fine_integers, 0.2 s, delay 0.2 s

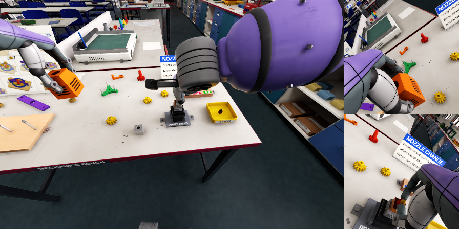R 508 23 94, 8 1 -100, 99 14 8, 3, tips 18 33 106, 18 59 108, 7 44 69, -10 40 61. L 427 319 207, 0 0 -100, -97 -24 0, 45, tips 16 -19 125, 24 -78 126, 6 -78 125, -10 -44 55. Camera 196 9 378, 66 8 -75, 12 -99 0
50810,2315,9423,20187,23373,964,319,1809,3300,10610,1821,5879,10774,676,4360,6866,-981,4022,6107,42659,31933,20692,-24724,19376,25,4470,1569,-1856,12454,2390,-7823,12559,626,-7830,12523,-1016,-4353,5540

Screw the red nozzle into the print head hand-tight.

50609,2259,9336,27706,13038,500,0,1857,3957,10245,1927,5068,10356,677,4362,6425,-981,4137,5715,42672,31968,20695,-24727,19382,12,2941,1662,-3750,12058,2298,-6833,12440,594,-7008,12323,-1014,-4356,5533
